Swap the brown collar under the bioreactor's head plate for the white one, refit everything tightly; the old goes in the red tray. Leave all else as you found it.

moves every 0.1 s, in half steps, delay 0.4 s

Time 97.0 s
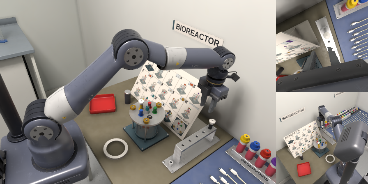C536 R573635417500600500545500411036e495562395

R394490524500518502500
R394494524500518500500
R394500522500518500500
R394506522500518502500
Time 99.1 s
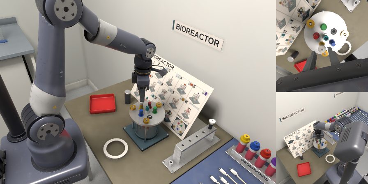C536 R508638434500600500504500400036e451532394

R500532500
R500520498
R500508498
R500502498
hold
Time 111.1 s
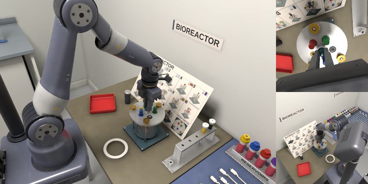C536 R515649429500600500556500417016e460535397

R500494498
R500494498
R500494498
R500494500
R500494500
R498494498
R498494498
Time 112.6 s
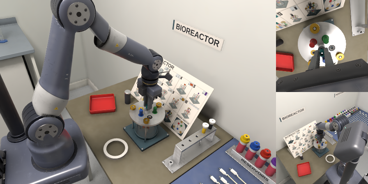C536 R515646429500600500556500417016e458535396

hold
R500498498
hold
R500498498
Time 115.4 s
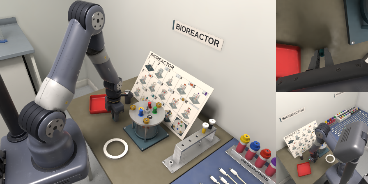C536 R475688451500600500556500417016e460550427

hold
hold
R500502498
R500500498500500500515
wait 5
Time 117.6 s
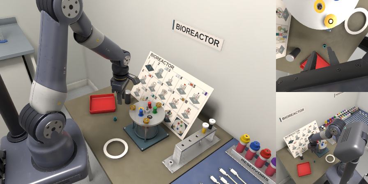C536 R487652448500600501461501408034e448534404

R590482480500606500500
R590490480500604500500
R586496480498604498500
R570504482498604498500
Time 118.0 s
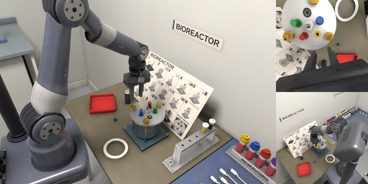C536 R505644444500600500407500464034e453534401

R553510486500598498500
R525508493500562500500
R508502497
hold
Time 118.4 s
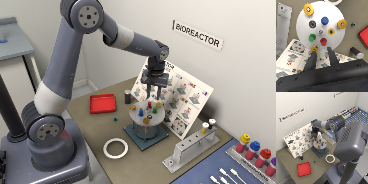C536 R525643439500600500413500550034e465539401

R498498498500500498500
hold
hold
hold
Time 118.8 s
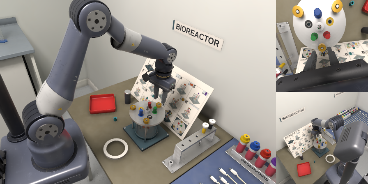C536 R529644438499600500430499572034e468541402

hold
R498524498
R498544498
R500540498
R500522498
hold
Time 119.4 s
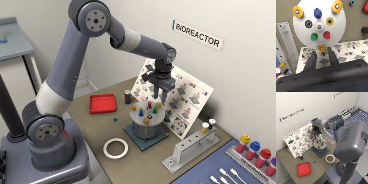C536 R529644438500600500430500572034e468541402

R498502498
R498500498500500500466
hold
R500498498
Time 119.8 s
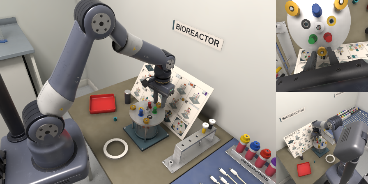C536 R529651438500600500430500572034e470543403

hold
hold
hold
R500498498502454500500
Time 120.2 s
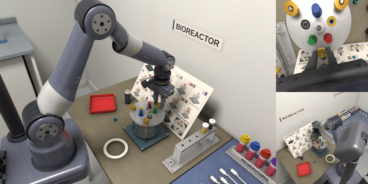C536 R529652438500600500430500572027e471543403

R500498498502408500500
R500498498500390500500
R500498498500390500500
R500498498502390500500
R500498498502388500500
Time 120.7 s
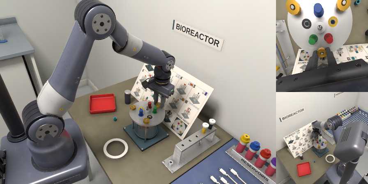C536 R529652438500600500416500554026e471543403

R500498498502388502500
R500498498500390502500
R500498498500390500500
R500498498500390500500
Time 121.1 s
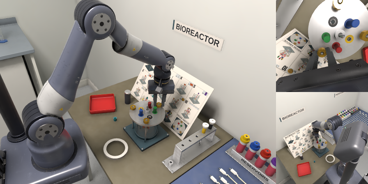C536 R529652438500600500403500474026e470543403

R500498498500390500500
R500498498500392500500
R500498498500388500500
R500498498502388502500
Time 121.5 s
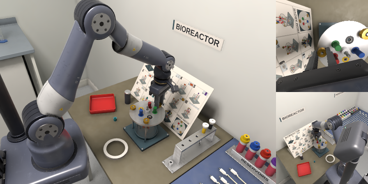C536 R529652438500600500454500411026e470543403

R500498498502388502500
R500498498502388500500
R500498500502390500500
R500498500502390500500
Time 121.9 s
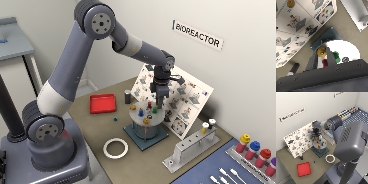C536 R529652438500600500524500403026e470543403

R500498500502390500500
R500498500502390502500
R500500500502388502500
R500500500502392502500
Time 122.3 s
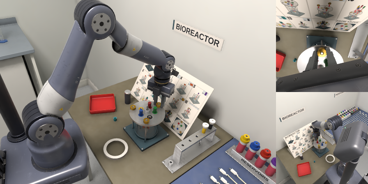C536 R529652438500600500588500452026e470543403

R500500498502390502500
R500500498500390502500
R500500498500390500500
R500500498500390500500
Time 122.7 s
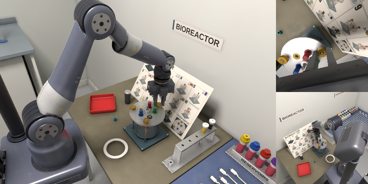C536 R529652438500600500591500542026e470543403

R500500498500392500500
R500500498502398500510
R500500498500434500507
R498500498500474500500
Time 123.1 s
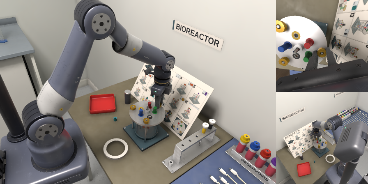C536 R529652438500600500540500592026e470543403

R498498500
hold
hold
hold
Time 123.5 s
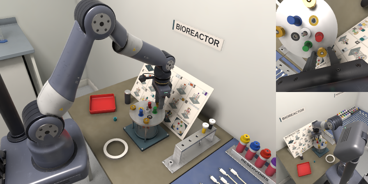C536 R529652438500600500472500596033e471543403

R500500498500548500500
R500500498500592500500
R498498498500608500500
R498498498500610500500
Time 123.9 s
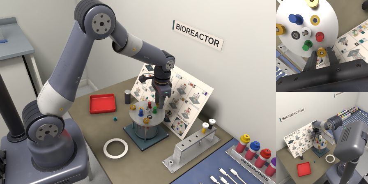C536 R529652438500600500471500596033e470543403

R500498498498610500500
R500498498498612500500
R498500498500612500500
R498500498500610500500
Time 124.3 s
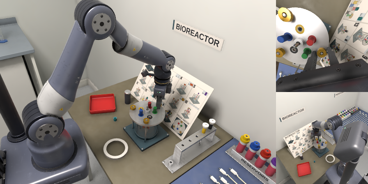C536 R529652438500600500544500590033e470543403

R500498498500610500500
R500498498500608500500
R498498498498612500500
R498498498498612500500
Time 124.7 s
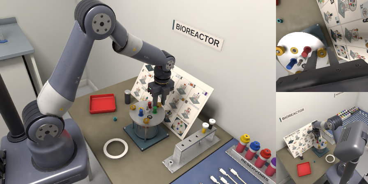C536 R529652438500600500593500537033e471543403

R500500498500610500500
R500500498500612500500
R500498498500612500500
R498498498498612500500
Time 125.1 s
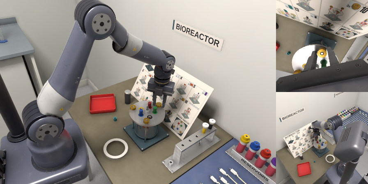C536 R529652438500600500591500458033e471543403

R498498498498608500500
R500500498500610498500
R500500498500610498500
R498498498500610500500
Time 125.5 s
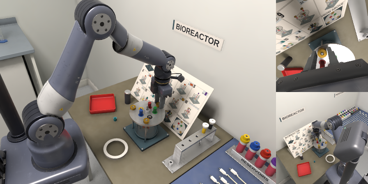C536 R529652438500600500529500404033e471543403

R498498498500610500500
R500498498500610500500
R500498498500610500500
R500500498500610500500
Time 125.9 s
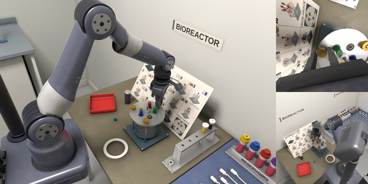C536 R529652438500600500441500419033e471543403

R498500498498612500500
R498498498498610500500
R500498498500608498500
R500498498500604498500
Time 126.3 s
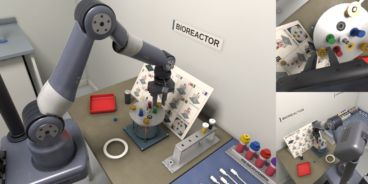C536 R529652438500600500402500478033e471543403

R498498498500564500500
hold
hold
R500500498500500500468
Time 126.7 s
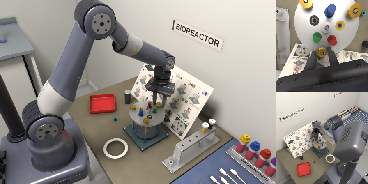C536 R529652438500600500418500557033e471543403

hold
hold
hold
hold
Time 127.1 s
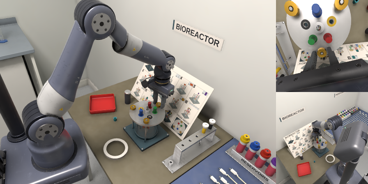C536 R529652438500600500430500571033e470543403

hold
R500498498500454500500
R500498498500408500500
R500498498502392500500
R500498498502390500500
R500498498502388500500
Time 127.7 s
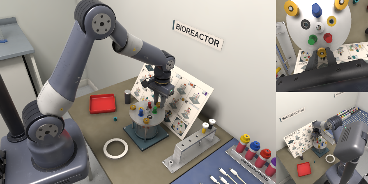C536 R529652438500600500427500568026e471543403

R500498498502390500500
R500498498502392500500
R500498498500390500500
R500498498500390502500
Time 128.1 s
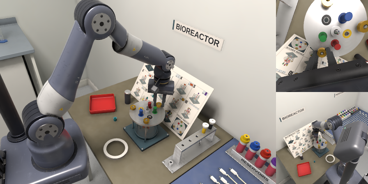C536 R529652438500600500400500494026e470543403

R500500498502390502500
R500500498500390500500
R500500498500388500500
R500500498502388500500
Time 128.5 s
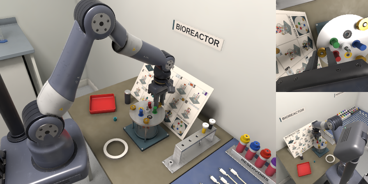C536 R529652438500600500429500430026e470543403

R500500498502390500500
R500500498500392500500
R500500500502388500500
R500500500502388502500
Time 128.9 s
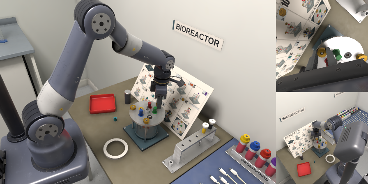C536 R529652438500600500503500400026e470543403

R500500500500390502500
R500500500502390502500
R500500500502390502500
R500500500502388502500
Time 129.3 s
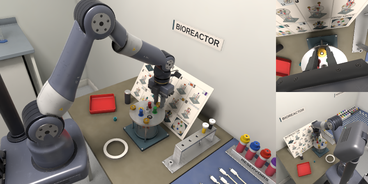C536 R529652438501600500582499443026e470543403

R500500500502390502500
R500500500502392502500
R500500498500390502500
R500500498500390500500
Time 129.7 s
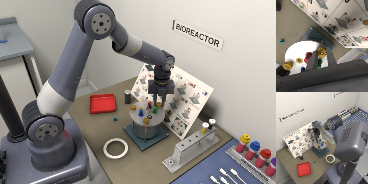C536 R529652438500600500599500512026e470543403

R500500498500388500500
R500500498500392502500
R500500498500398502510
R500500498500436500507
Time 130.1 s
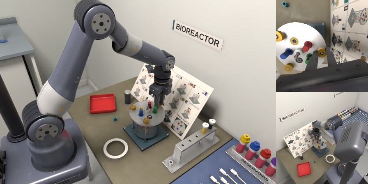C536 R529652438500600500549500587026e470543403

R498500498500476500500
hold
hold
hold
